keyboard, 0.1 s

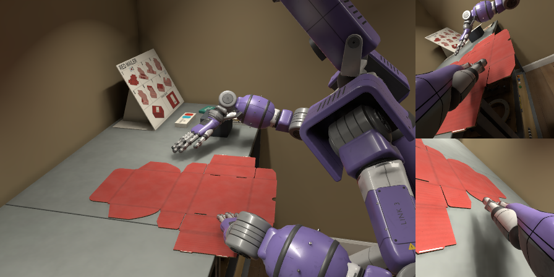R -26 594 1312, -12 98 -18, -80 -20 -56, 30, tips 56 104 74, 27 144 97, 5 154 102, -17 145 97. L 73 597 760, -2 97 26, 13 26 -96, 29, tips 56 -104 74, 26 -143 97, 4 -153 102, -18 -145 97. Base. Camera 1385, 0 37 93, 100 0 0

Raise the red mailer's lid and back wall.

R> a19 f7 s1 k1 q1 x1 L> d15 f3 w8 i2 e4 x1
